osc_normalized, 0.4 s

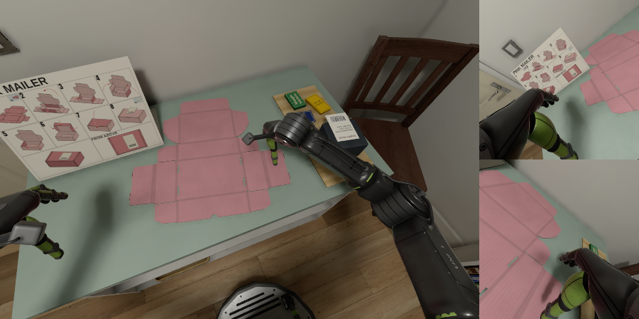R 613 -208 867, -10 -3 -99, 98 -18 -9, 96, tips 15 -12 123, 21 106 124, 4 106 125, -13 107 122, -28 104 102. L 505 323 1039, 0 0 -100, -100 0 0, 96, tips 15 12 123, 21 -106 124, 4 -106 125, -13 -107 122, -28 -104 102. Base. Camera 287 24 1471, 46 -17 -87, -35 -94 0

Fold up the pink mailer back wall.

[-0.003, 0.028, 0.018, 0.071, 0.018, -0.050, -1.00, 0.000, 0.000, 0.000, 0.000, 0.000, 0.000, 0.000, 0.000, 0.000, 0.000, 0.000, 0.000, 0.000, 0.000, 0.000, 0.000, 0.000, 0.000, 0.000, 0.000, 0.000, -1.00, 0.000, 0.000, 0.000, 0.000, 0.000, 0.000, 0.000, 0.000, 0.000, 0.000, 0.000, 0.000, 0.000, 0.000, 0.000, 0.000, 0.000, 0.000]
